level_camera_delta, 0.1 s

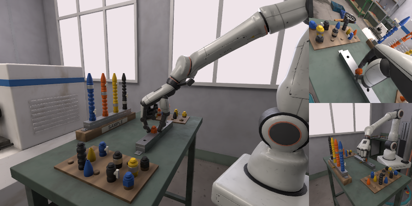R 1 234 609, 0 100 0, -100 0 -7, 12, tips 21 44 176, 22 91 178, 10 63 99, -14 58 88, -31 57 80. Base. Camera 1108, 0 20 98, 100 -1 0

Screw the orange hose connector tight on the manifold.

R500500500500500500501t491500500i509500500m500500499r500500499l500500500
